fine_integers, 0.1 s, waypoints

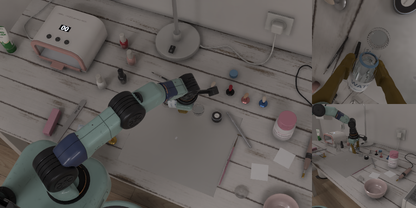R 462 -154 795, 23 19 -96, -94 -23 -27, 36. Camera -107 -444 1995, 39 27 -88, 41 -91 -10
46177,-15429,79524,-22571,17391,-964,3589

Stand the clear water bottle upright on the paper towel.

46193,-15483,79222,-22241,17245,-455,3255
